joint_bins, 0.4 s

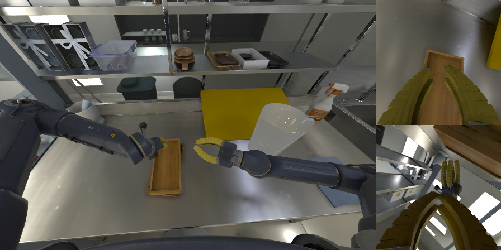R joints 41 57 -79 137 -48 -12 79, 409 -41 195, 38 93 1, -83 34 -43, 0. L joints 83 38 -111 141 61 -101 -16, 474 130 95, 58 -12 -81, 26 -91 32, 26. Camera 100 -2 636, 69 -2 -72, -2 -100 0

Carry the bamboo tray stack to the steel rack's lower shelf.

162 122 79 131 203 43 108 1 110 156 138 128 82 159 138 0
